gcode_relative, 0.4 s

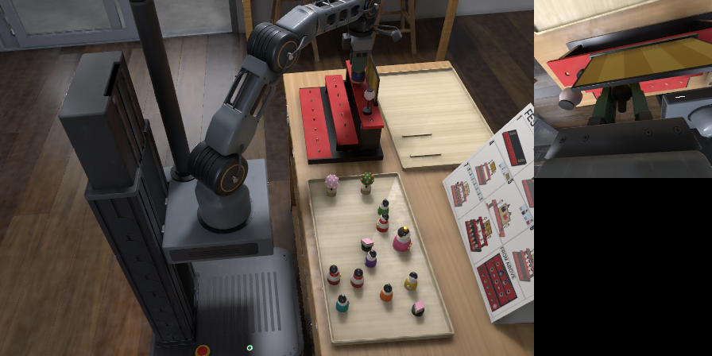R 476 358 195, 0 -1 -100, -4 -100 1, 26. Base. Camera 175 -831 962, 0 70 -72, 100 -6 -6

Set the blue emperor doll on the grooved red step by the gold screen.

G91 G1 X3.6 Y0.1 Z-3.0 A0.0 B0.0 C0.0 S20.2
